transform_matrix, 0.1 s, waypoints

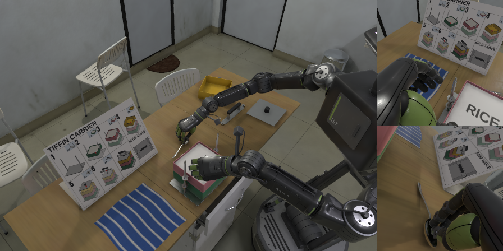R 613 -369 20, 30 9 -95, 91 28 31, 0, tips 14 41 123, 22 51 125, 4 50 125, -13 51 122, -27 53 109. L 620 -14 275, -11 -61 -79, -99 15 3, 65, tips 15 -7 124, 21 -87 125, 4 -87 125, -12 -87 122, -28 -89 109. Base. Camera 847 570 1058, -19 -69 -69, -97 25 1
right matrix: -0.294 0.909 0.295 0.613 0.956 0.282 0.085 -0.369 -0.006 0.307 -0.952 0.020; gripper: 0.000; thumb: 0.014 0.041 0.123; index: 0.022 0.051 0.125; middle: 0.004 0.050 0.125; ring: -0.013 0.051 0.122; little: -0.027 0.053 0.109
left matrix: -0.100 -0.989 -0.113 0.620 -0.782 0.148 -0.606 -0.014 0.616 0.028 -0.788 0.275; gripper: 0.065; thumb: 0.015 -0.007 0.124; index: 0.021 -0.087 0.125; middle: 0.004 -0.087 0.125; ring: -0.012 -0.087 0.122; little: -0.028 -0.089 0.109
base: 0.000 0.000 0.000

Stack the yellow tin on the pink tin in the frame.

right matrix: -0.304 0.907 0.293 0.590 0.953 0.292 0.083 -0.378 -0.011 0.304 -0.952 0.015; thumb: 0.020 0.077 0.105; index: 0.019 0.031 0.115; middle: 0.005 0.041 0.119; ring: -0.013 0.052 0.122
left matrix: -0.106 -0.988 -0.112 0.620 -0.784 0.152 -0.601 -0.014 0.611 0.024 -0.791 0.275; gripper: 0.066; thumb: 0.014 -0.007 0.124; index: 0.020 -0.087 0.125; middle: 0.004 -0.086 0.125
base: 0.000 -0.001 0.000
